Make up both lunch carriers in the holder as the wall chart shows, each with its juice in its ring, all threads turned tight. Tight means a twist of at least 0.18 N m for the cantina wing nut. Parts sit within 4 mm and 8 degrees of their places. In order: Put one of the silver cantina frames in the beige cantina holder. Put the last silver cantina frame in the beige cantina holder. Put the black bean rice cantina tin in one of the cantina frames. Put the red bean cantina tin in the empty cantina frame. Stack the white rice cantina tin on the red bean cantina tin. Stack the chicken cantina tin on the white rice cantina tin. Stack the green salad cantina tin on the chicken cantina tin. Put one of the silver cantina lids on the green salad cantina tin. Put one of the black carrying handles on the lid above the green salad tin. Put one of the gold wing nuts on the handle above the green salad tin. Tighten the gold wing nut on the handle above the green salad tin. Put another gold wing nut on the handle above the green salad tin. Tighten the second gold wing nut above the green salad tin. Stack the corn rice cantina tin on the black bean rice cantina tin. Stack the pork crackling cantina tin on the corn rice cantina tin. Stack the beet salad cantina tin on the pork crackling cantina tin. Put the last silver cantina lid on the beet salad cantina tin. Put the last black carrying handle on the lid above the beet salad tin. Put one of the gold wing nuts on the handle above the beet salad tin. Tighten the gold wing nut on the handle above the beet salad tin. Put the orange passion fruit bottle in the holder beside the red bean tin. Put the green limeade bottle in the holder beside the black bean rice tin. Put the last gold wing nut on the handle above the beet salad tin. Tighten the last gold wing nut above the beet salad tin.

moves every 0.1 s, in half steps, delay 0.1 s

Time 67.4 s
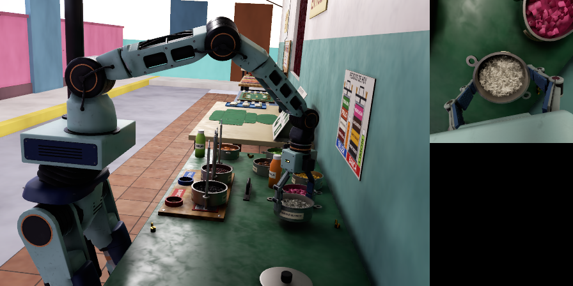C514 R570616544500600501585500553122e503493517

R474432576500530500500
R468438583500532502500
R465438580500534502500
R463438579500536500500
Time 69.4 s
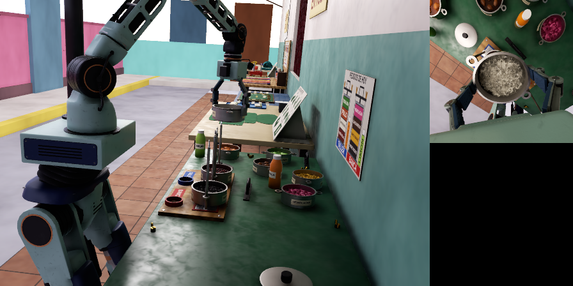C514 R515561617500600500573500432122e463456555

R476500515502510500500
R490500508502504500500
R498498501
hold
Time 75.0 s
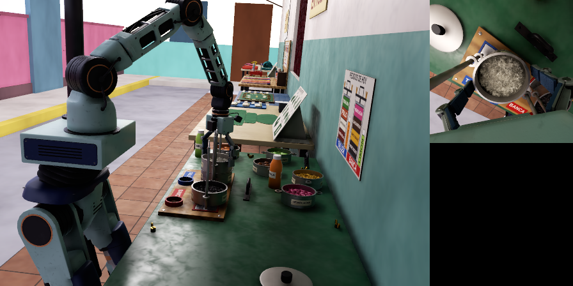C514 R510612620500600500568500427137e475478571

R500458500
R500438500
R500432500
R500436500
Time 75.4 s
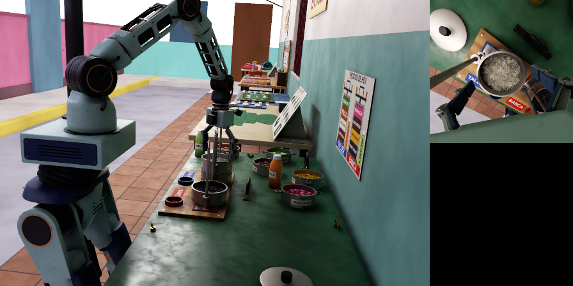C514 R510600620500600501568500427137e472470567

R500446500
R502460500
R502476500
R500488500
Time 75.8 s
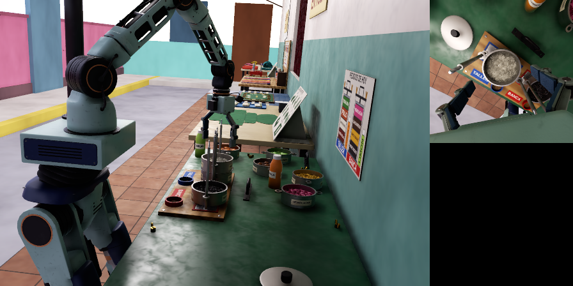C514 R510591619500600500568500427137e470466564

R500498500
hold
hold
hold
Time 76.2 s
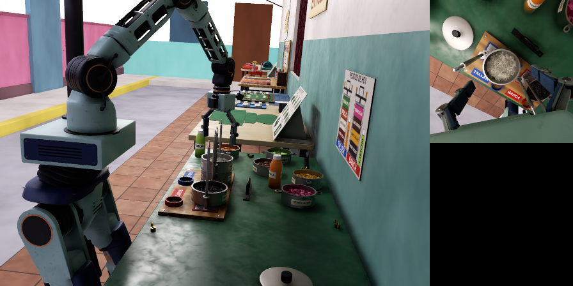C514 R510590619500600500568500427138e470466564

B500501500
B500503500
B500505500
B500507500
B500510500
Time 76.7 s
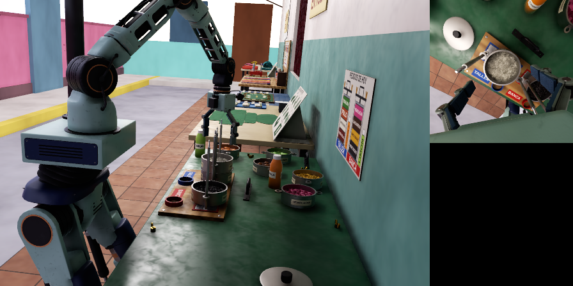C514 R510590621500600500568500427137e470466566

B500512500
B500514500
B500516500
B501517500
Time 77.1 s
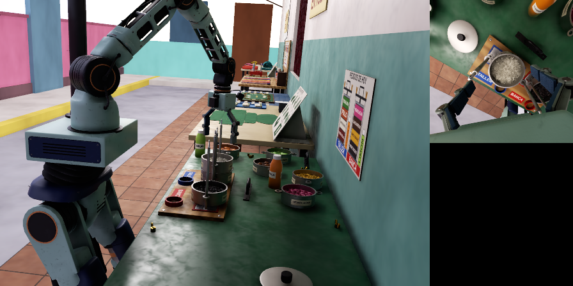C514 R511590626500600500568500427138e471466572

B501519500
B500521500
B500524500
B500525500
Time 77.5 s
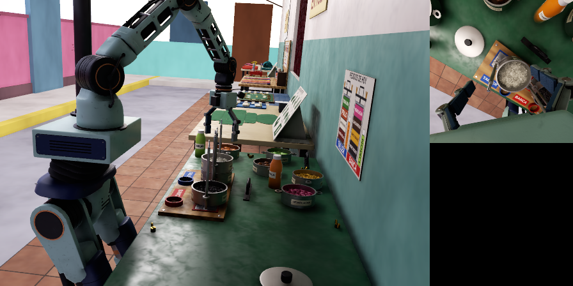C514 R512590635500600500568500427137e472466581

B500527500
B500528500
B500530500
B500531500
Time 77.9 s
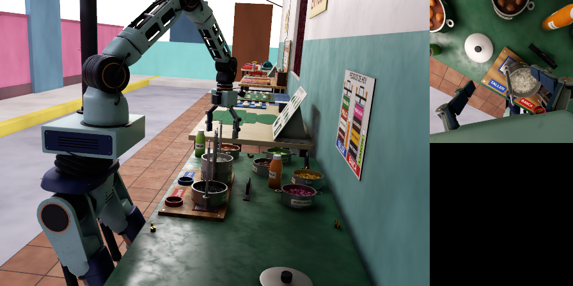C514 R513590647500600500568500427137e473466593

B500532499
B500534499
B501535500
B501536500
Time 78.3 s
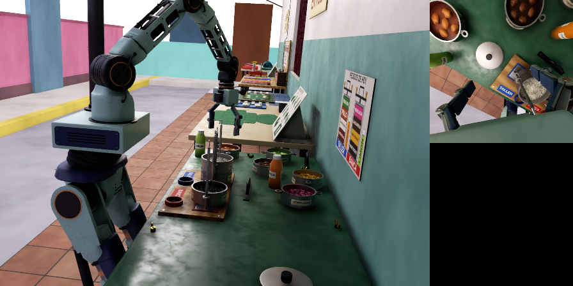C514 R515590661500600500568500427137e475466608

B500537500
B500538500
B500538500
B500539500
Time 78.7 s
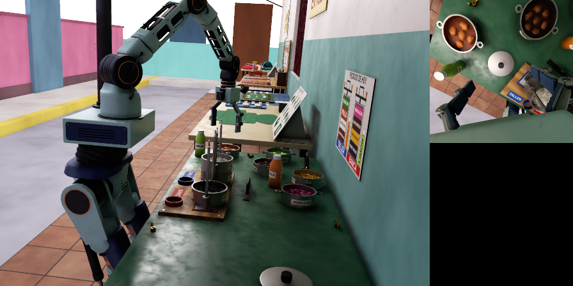C514 R518590677500600500568500427138e478466624

B500539500
B500540499
B501541499
B501540500
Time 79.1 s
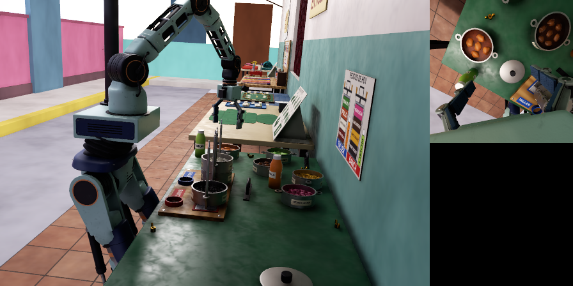C514 R520590694500600500568500427137e480466641

B500540500
B500540500
B500541500
B500540500
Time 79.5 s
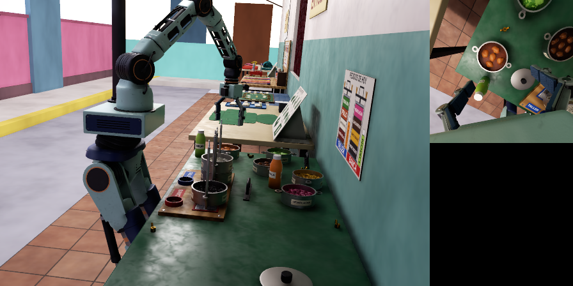C514 R522590712500600500568500427137e482466659

B500539500
B500538500
B501538499
B501538499
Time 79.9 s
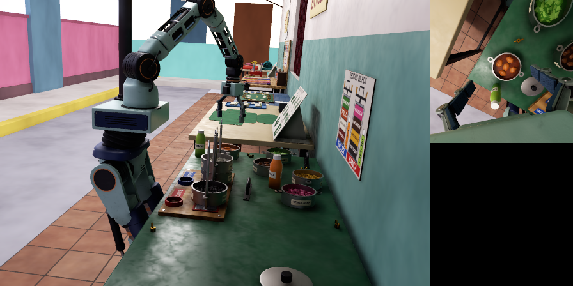C514 R525590729500600500568500427137e485466675

B500537500
B500536500
B500535500
B500533500
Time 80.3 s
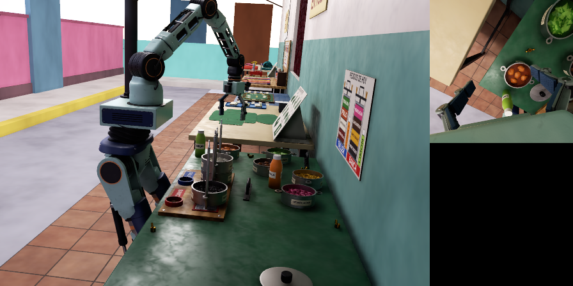C514 R527590745500600500568500427137e487466691

B500532500
B500530500
B500529500
B500528500
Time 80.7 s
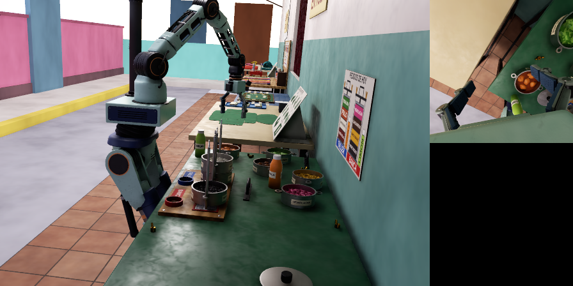C514 R529590758500600500568500427137e488466704

B501527499
B501524499
B500522500
B500521500
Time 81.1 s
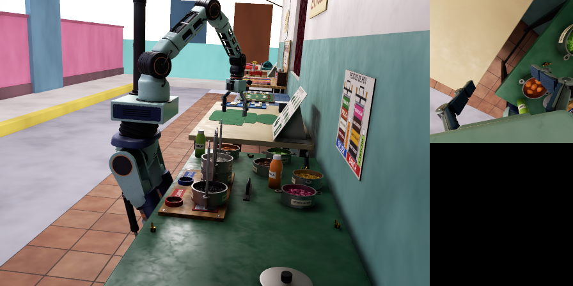C514 R531590769500600500568500427137e490466715

B500519500
B500517500
B500515500
B500513500
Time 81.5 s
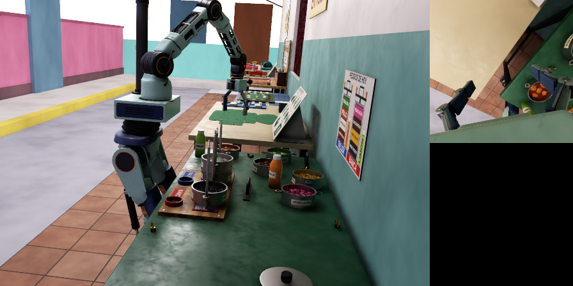C514 R532590777500600500568500427138e491466723

B500511500
B500509500
B500507500
B500505500
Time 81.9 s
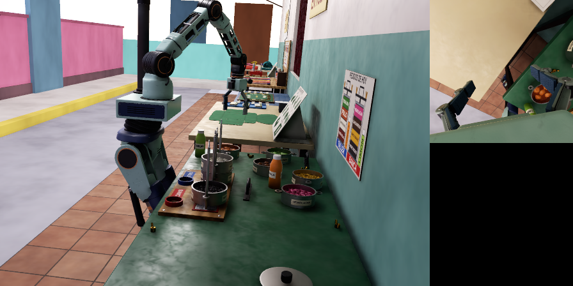C514 R532590782500600500568500427137e492466727

hold
hold
hold
R497508479500498500500
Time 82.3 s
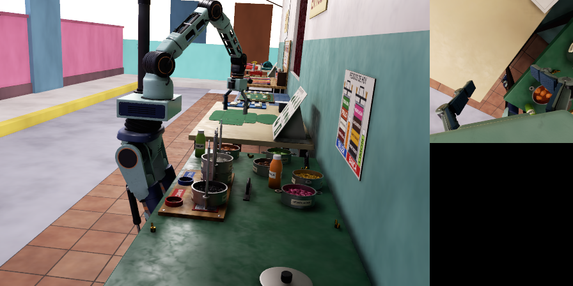C514 R532590782500600500568500427137e492466727

R492518455500496500500
R490526430500492500500
R487532417500490500500
R484536410500490500500
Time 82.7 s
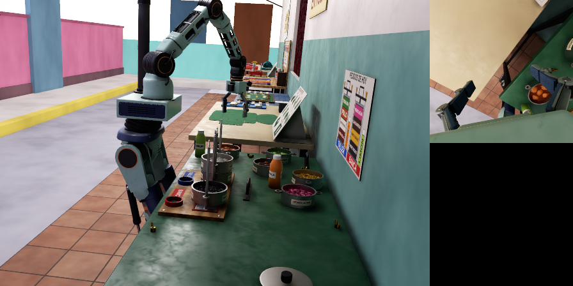C514 R531595771500600500571500430137e492463721

R485536408500490500500
R485536406500490500500
R485536406500490500500
R485534406500490502500
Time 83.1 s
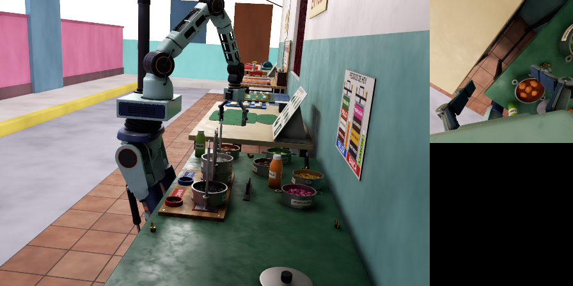C514 R527603751500600501576500435137e495460713

R485536408498490501500
R485538408498490500500
R484536410500492500500
R488528421500492500500
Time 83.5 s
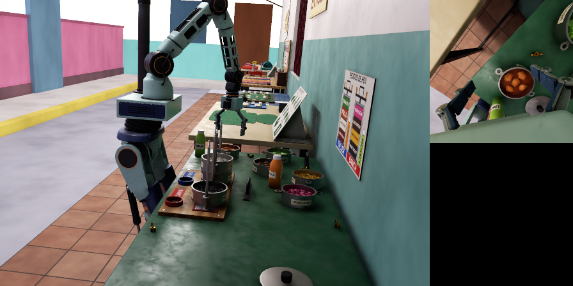C514 R524611731500600500581500441137e499461706

R490524438500494500500
R493516459498496500500
R496510474
R497504487
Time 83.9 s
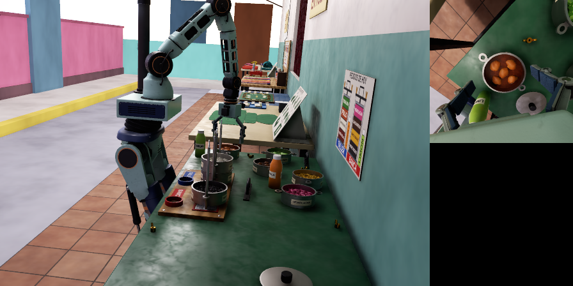C514 R522616718500600500583500445137e502462703

hold
hold
hold
hold
hold
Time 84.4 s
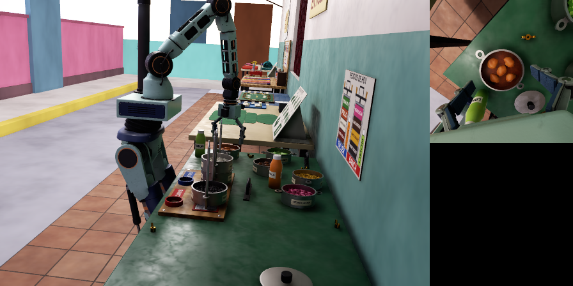C514 R522616718500600500583500445137e502462703

hold
R502520500
R502538499
R502544499
R502538500
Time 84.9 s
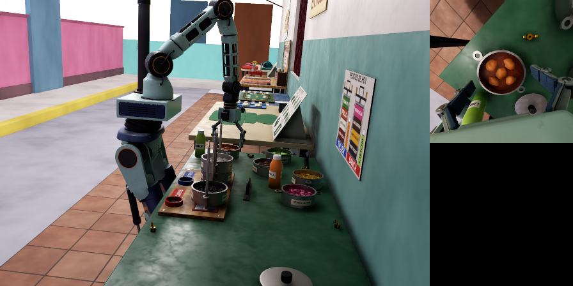C514 R523622718500600500583500445138e506467706

R500530500500502500500
R500522502
R498512500
hold
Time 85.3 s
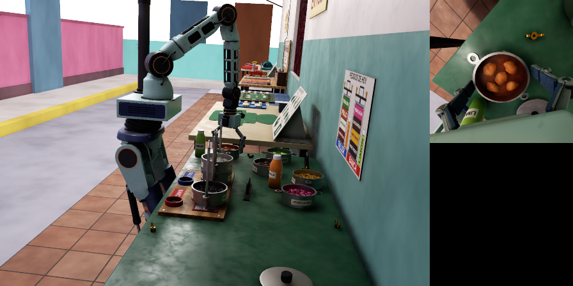C514 R523628718500600500583500444138e509472708

hold
R500498500500500500460
R500500500500500500460
R500500500500500500460
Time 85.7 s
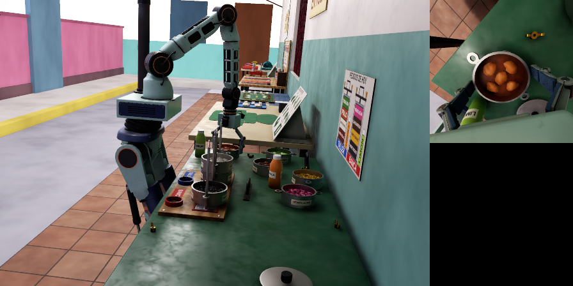C514 R522627718500600500583500444127e508472709

R500500500500500500460
R502500500500500500490
R502500500500500500490
R500500500500500500490
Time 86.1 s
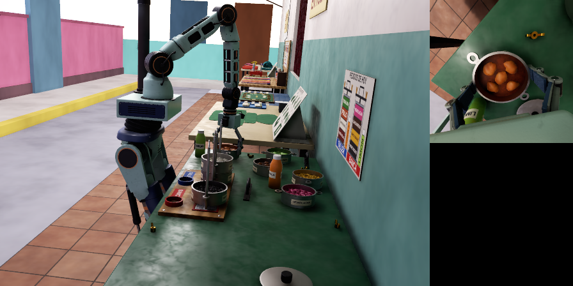C514 R522627718500600500583500444121e508472709

R500500500
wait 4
R500476500
R502448499
R503428486
R505420470
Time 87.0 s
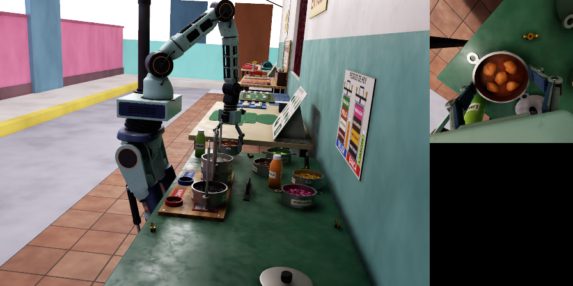C514 R523618717500600500583500444121e503464703

R510422449502502500500
R515428429
R513432419500504500500
R511432418
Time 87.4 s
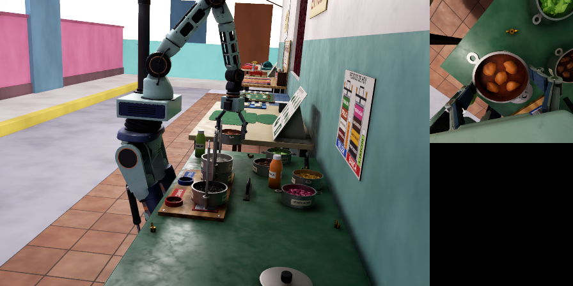C514 R525602702500600500582500443121e493452685

R509432420500504502500
R509432418
R505430417500504500500
R501430420
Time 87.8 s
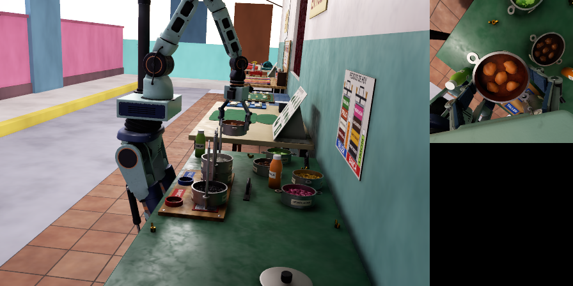C514 R527587684500600501581500441121e478445674

R498430423498504500500
R496430421
R492432420500504500500
R491434418500504500500
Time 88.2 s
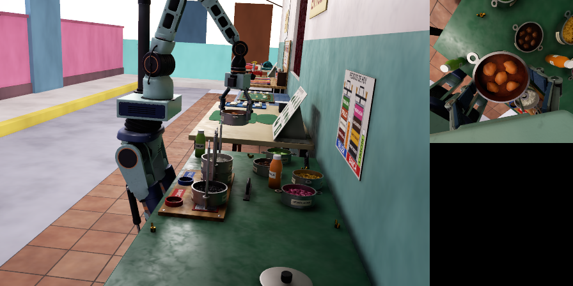C514 R525570665500600501579500438121e464440673

R485442414
R481448409498504501500
R475468406
R470486400498504500500
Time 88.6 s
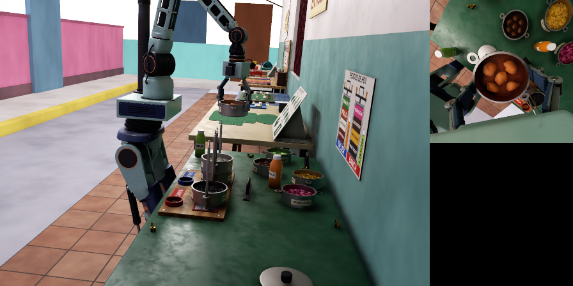C514 R521561647500600500578500437121e457438673

R464498401500506500500
R462500402
R463502415498504500500
R469500433
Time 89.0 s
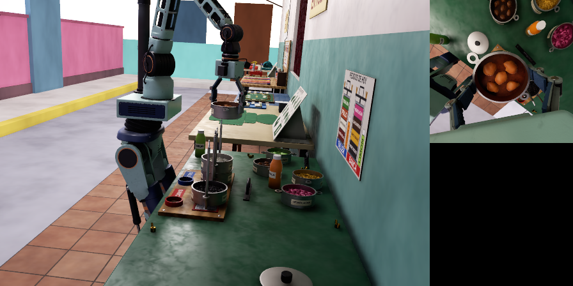C514 R513562627500600501576500434121e457439668

R478498454498502501500
R486498472498502501500
R493498486
hold
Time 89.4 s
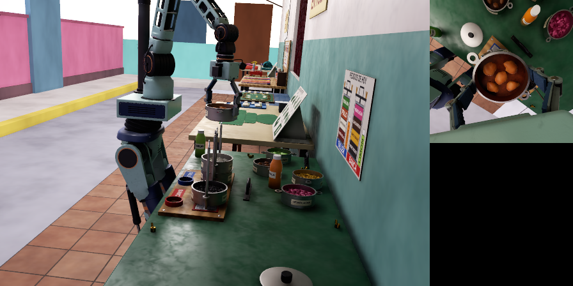C514 R510562619500600500575500433121e457439666

hold
hold
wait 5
R497508497
R493518496500502500500
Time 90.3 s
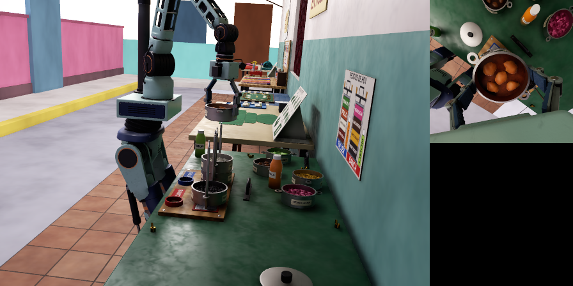C514 R510562619500600500575500433121e457440665

R495528497
R496536499
R500540500
R500542502
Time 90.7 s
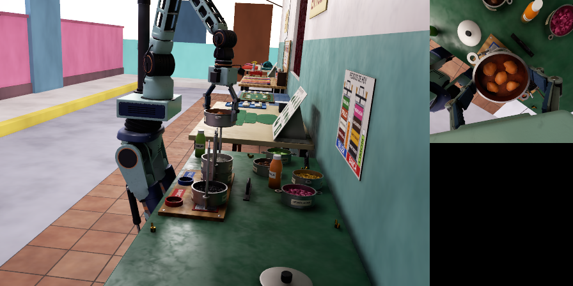C514 R509569619500600500574500433121e460441661

R500536500
R500530502
R500522502
R498516500
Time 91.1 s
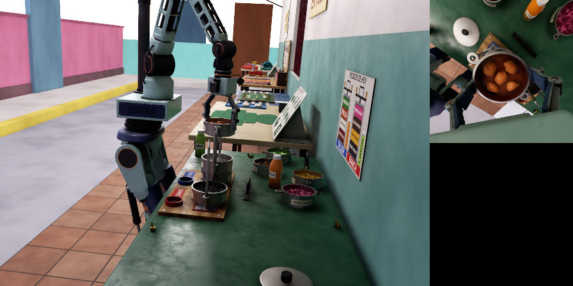C514 R509577619500600500574500433121e464443657

hold
R500500500
hold
hold
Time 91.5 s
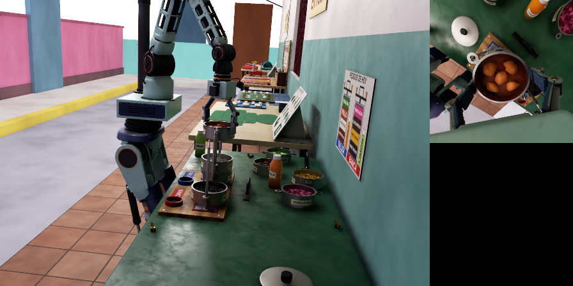C514 R509579619500600500574500433121e465444657

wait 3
R500498500
R500500498
R499506498
R498510500
R500512502
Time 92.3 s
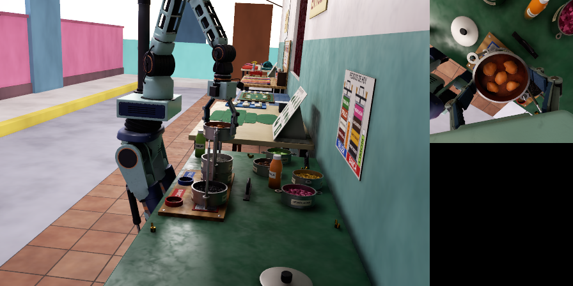C514 R509580618500600500574500433121e465444655

R500510500
R500504500
hold
hold
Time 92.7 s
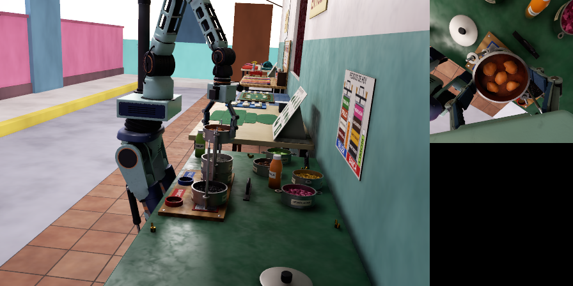C514 R509582618500600500574500433121e466445655

hold
R500520500
R500542500
R500556500
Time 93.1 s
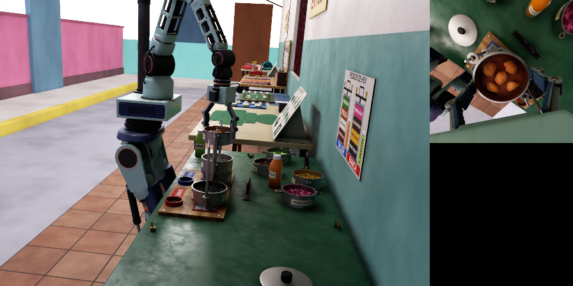C514 R509587619500600500574500433121e469447652

R500558502
R498550501
R498536500
R498522500
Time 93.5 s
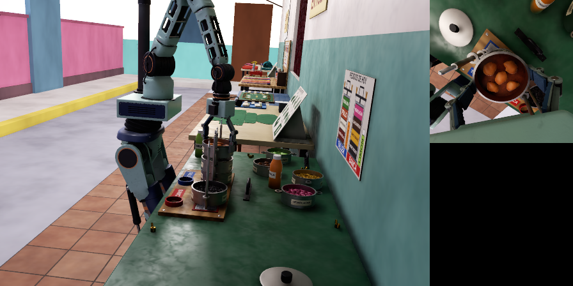C514 R508598619500600500574500433121e475452645

R500516500
hold
hold
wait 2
R500502500500500500517
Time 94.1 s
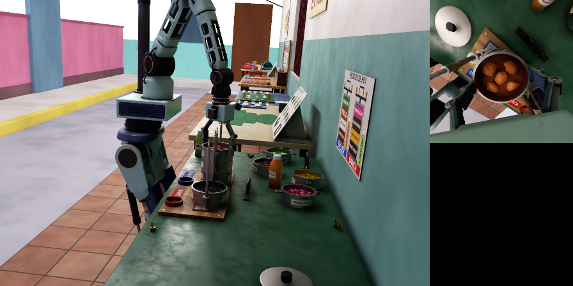C514 R508600618500600500574500433121e477453644

hold
hold
hold
hold
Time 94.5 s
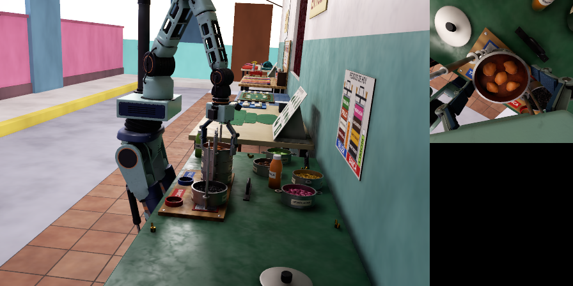C514 R508601618500600500574500433138e477453644

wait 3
R500474500
R501450502
R507442512500504500500
R519452525502512500500
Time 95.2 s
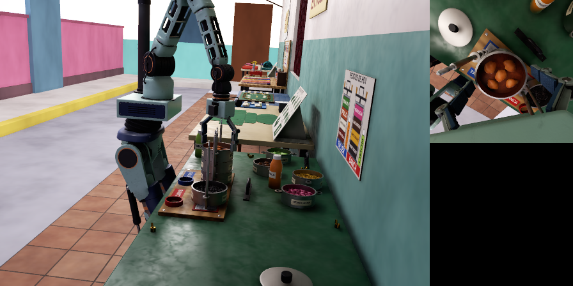C514 R509594619500600500574500433138e472449649

R540480547502520500500
R557508565500528500500
R564524577500534502500
R567526582500538500500
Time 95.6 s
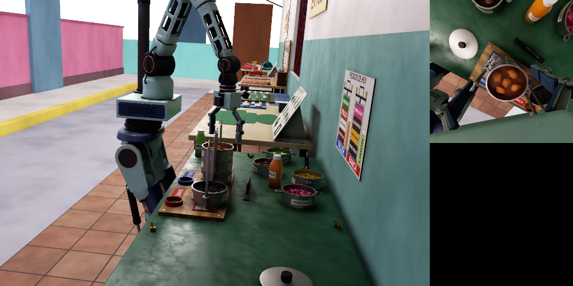C514 R518591630500600500561500421138e478449657

R567526582500538500500
R569526582500536500500
R567526582500536500500
R567526582500536498500
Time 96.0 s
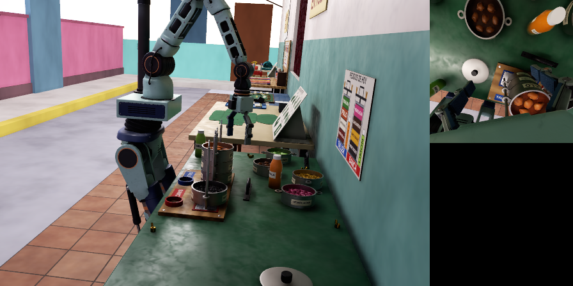C514 R533597648499600500537500407138e491453666

R566526584500536498500
R568526584500536500500
R569526582500536500500
R567526580500538498500
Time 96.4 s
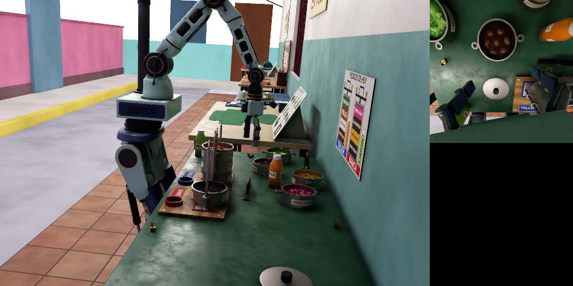C514 R550603669499600500506500400138e503460678

R567526582500538498500
R569528582500536498500
R567528582500534498500
R567526582500536498500
